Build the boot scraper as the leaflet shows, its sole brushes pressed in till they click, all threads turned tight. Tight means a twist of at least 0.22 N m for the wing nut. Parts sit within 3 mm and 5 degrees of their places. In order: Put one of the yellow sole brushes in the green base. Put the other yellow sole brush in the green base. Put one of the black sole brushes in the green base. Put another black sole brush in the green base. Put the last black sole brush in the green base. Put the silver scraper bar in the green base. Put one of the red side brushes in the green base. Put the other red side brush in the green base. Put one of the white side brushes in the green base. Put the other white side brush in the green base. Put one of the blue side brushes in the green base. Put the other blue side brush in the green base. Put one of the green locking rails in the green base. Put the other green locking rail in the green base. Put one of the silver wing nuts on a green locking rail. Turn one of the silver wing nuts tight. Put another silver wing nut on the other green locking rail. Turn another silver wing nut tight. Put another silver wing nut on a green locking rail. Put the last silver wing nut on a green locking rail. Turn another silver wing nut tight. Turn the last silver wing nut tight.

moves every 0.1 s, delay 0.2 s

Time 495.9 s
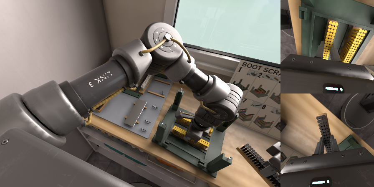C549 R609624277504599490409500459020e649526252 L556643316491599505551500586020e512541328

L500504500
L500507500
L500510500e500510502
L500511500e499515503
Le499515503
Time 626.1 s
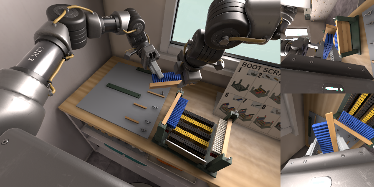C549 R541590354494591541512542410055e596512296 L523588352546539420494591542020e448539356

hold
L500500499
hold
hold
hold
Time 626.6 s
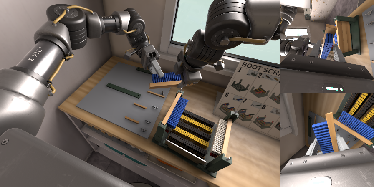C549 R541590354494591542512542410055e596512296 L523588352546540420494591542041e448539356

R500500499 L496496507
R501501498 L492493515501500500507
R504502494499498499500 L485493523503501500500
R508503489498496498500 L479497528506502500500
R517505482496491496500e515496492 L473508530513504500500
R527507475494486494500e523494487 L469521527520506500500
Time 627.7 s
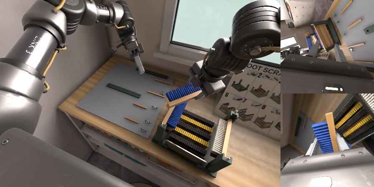C549 R557595340496596529542528414055e609510289 L503598372537566435502569572048e448526354

R542510464489476494500e524497479 L463537525527514505500e487504501
R542510464489476496500e524500479 L462536525525515506500e484509502
R539511467489478497500e522503481 L462535525524516507500e481513502
R527515478492485498500 L463534526524516508500e480515502
R514518488496492499500 L463535526523516509500e479519502
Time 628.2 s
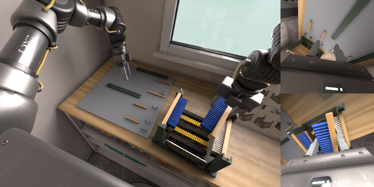C549 R579601321499600508577506437055e624510278 L483618385520592466520530593048e441526354

R504515497 L470533521518513508500e483523502
R500511500 L478530515513509507500e488525502
R500505500 L489518507507505504500
R500502500500500500500
R500500499
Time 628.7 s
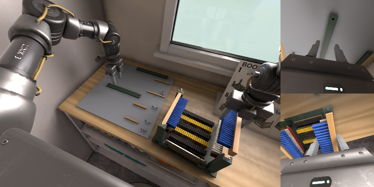C549 R587608315500600500586500448055e628514276 L467635397501600498541502591048e431536355

hold
hold
hold
L500500500
R500499500
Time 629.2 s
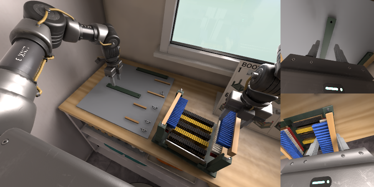C549 R587609315500600500586500448055e628515276 L466637397500600500543500590048e431538355

hold
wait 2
R499500500 L500502500
R499501499 L500504500e497506500
R499503499 L500508499e497510501
R500504499 L499512499e498513501
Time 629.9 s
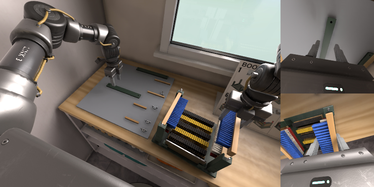C549 R587609315500600500586500448055e628515276 L466637397500600500543500590048e431538355

R500505499 L500517500
R500507499 L500522499
R500506500 L501519500
R500507500 L500517499
R500504500 L499511500
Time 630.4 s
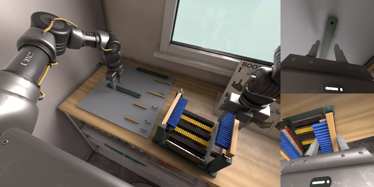C549 R587612315500600500586500448055e628516277 L466645397500600500543500590048e431544356

R499503500 L500506500
L500503500
hold
hold
L500500500500501500460
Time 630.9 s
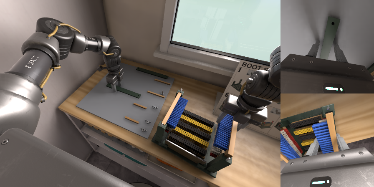C549 R587614315500600500585500448055e628518278 L466650397500600500543500590048e432548356

L499500500500500500460
L499499500500500500460
L500499500500500500466
hold
hold
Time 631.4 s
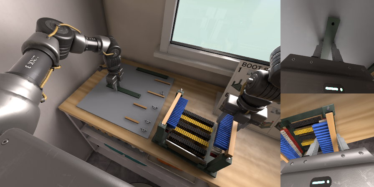C549 R587614315500600500585500448055e628518278 L465650397500600500543500590029e432548356

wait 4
R499504500
R499509500
R500513500
R500512500
R499509500
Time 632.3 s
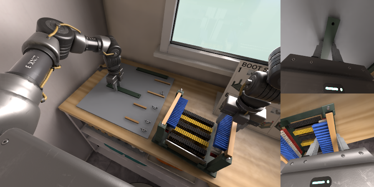C549 R587615315500600500585500448055e628519278 L466650397500600500543500590029e432548356

R499504500
R499501500
hold
hold
R499501500500500500513
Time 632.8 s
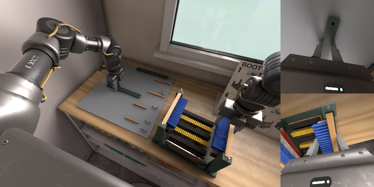C549 R587619315500600500585500448055e628522279 L466650397500600500543500590029e432548356

hold
hold
hold
hold
hold
hold
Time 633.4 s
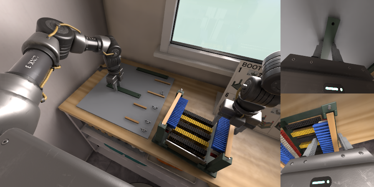C549 R587619315500600500585500448068e628522279 L466650397500600500543500590029e432548356

hold
R501500499
hold
hold
R500500499
hold
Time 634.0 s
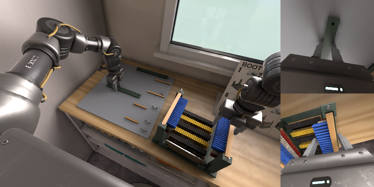C549 R587620315500600500586500448068e628522279 L466650397500600500543500590029e432548356

R500499499 L500498499
R500496500 L501486499500501500500
R500492500 L504473497500503500500
R500485500 L515464490500510500500
R500478498 L526462481500518500500
R500474496 L537462475500524500500
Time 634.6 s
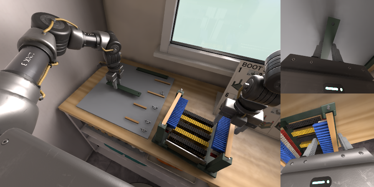C549 R587617314500600500586500448068e628521279 L467643396500600500546500589029e431545356

R499474493e500480490 L541465471500527500500e517470498
R498477487e501480488 L543466470499529500500e522470497
R496479480 L544466470499530500500e525471496
R494483474 L543467470499529500500e526473495
R494487473 L544467470500529499500e528473493
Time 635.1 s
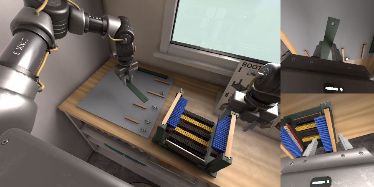C549 R586605310500600501585500448068e629512274 L487624383500600500581500558029e437529355

R496492478 L544469470500529500500
R497495486 L545471469500530500500
R498497493 L546476468499531500500
L546482468499532500500
L548487467499533500500
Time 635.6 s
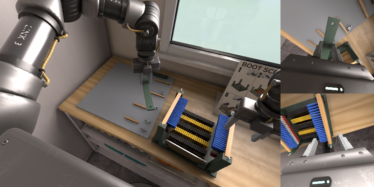C549 R584599300500600501585500448068e631507268 L510608367500600501600500507029e453516351

L548492467500532500500
L541499472500527499500e538494485
L530504480500520499500
L515504489500511500500
L504502497500504500500
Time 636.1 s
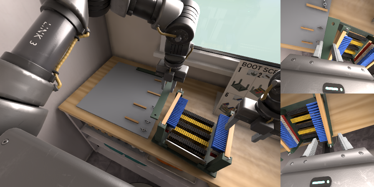C549 R583599300500600500585500448068e631507268 L533604351500600500589500454029e474510344

hold
hold
hold
hold
L503499498
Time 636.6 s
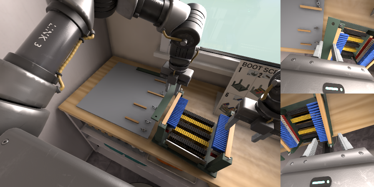C549 R584599300500600500586500448068e631507268 L536605350500600501585500448029e479510342

R500500500 L506500495
L511501492
L515502490499500500500
L513504491
L508506494
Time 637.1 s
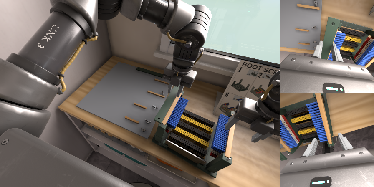C549 R584599300500600500586500448068e631507268 L540605347500600500586500448029e482511341

L503508497
L500508499
L499506500
L499503500
hold
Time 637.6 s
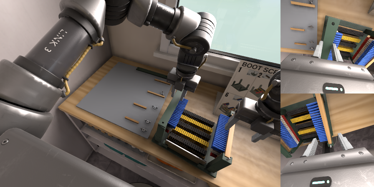C549 R584599300500600500586500448068e631507268 L543609345500600500586500448029e485514341

L500500500
hold
hold
L500501499
L500502499
L500505499
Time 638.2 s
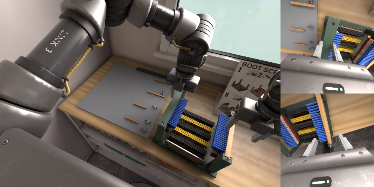C549 R584599300500600500586500448068e631507268 L543610345500600500586500448029e485515341

L499506500
L500505500
L500503500
hold
hold
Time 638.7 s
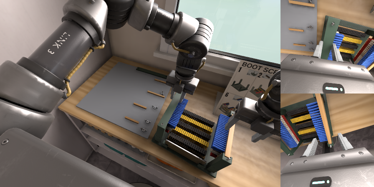C549 R584599300500600500586500448068e631507268 L543613345500600500586500448029e486516341

hold
L500500500500499500513
hold
hold
hold
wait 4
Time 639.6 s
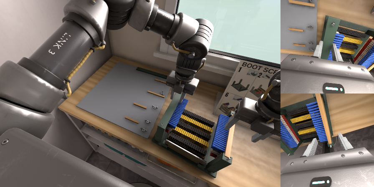C549 R584599300500600500586500448068e631507268 L543613345500600500586500449029e486517342

hold
hold
R503501499500501500500 L496486501
R508502497500503500500 L490474504500498500500
R517505493500506500500 L473475510501493500500
R524507490500508500500 L456484517500489500500
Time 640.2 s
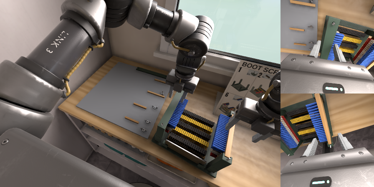C549 R585600299500600500585500447068e631507268 L542609346500600500586500449042e485515341

R530511488500510500500 L444491522500486500500e446490515
R531514488500511500500 L439494525500485500500e443492513
R530518488500511500500 L438495524500484500500e442495510
R526523489500509500500 L438495523499484500500e442498506
R522527491500508499500 L438495524500484501500
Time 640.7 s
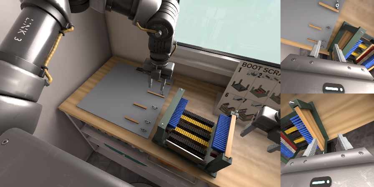C549 R598605294500600500575500434068e641513258 L516603355501600500595499469042e462509347

R517529494500506499500 L439495524500485501500
R512524496500504500500 L440495524500485500500
R507515497500502500500 L445496521500486500500
R503507498 L458497516500490501500e468499494
L473497510500493501500
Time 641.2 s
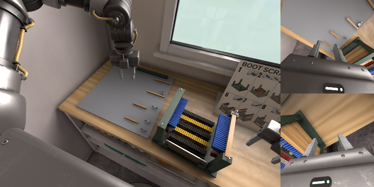C549 R608618290500600500567500426068e648523252 L484600368501600500600499498042e432509348

L488499504
hold
hold
hold
hold
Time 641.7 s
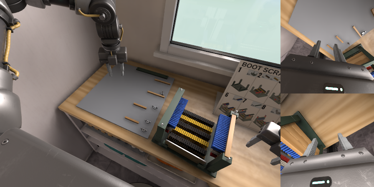C549 R608619290500600500567500426068e648525252 L474599371500600500600500506042e422509346

hold
B500500498
B500500494
B500500487
L500499500 B500500480
